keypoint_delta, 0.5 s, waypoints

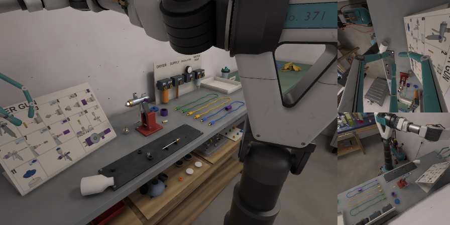R -460 267 483, 42 91 -3, -19 12 97, 33, tips 0 -23 200, 20 11 200, -20 12 199. Base. Camera 530, -1 46 89, 100 2 0

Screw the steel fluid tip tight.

R537534532572450587515488516t500500500i500500500m500500500 B500500500
